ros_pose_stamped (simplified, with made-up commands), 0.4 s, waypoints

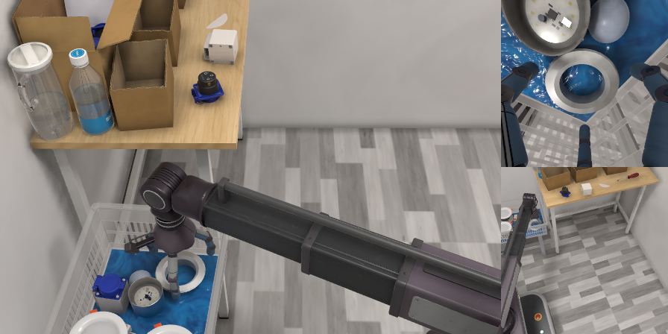R 364 682 421, 0 1 -100, 100 0 0, 126, tips 0 -71 147, 61 36 146, -61 36 146. Camera -395 455 1507, 69 6 -72, 5 -100 -4
pose: {position: {x: 0.3639, y: 0.6820, z: 0.4211}, orientation: {x: -0.706, y: -0.709, z: -0.004, w: 0.001}}
gripper: {position: 0.1258}
thumb: {thumb_x: 0.0000, thumb_y: -0.0711, thumb_z: 0.1466}
index: {index_x: 0.0611, index_y: 0.0357, index_z: 0.1463}
middle: {middle_x: -0.0611, middle_y: 0.0357, middle_z: 0.1463}

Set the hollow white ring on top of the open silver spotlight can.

pose: {position: {x: 0.3639, y: 0.6820, z: 0.4060}, orientation: {x: -0.706, y: -0.709, z: -0.001, w: -0.003}}
gripper: {position: 0.1238}
thumb: {thumb_x: 0.0000, thumb_y: -0.0692, thumb_z: 0.1466}
index: {index_x: 0.0601, index_y: 0.0347, index_z: 0.1463}
middle: {middle_x: -0.0601, middle_y: 0.0347, middle_z: 0.1463}
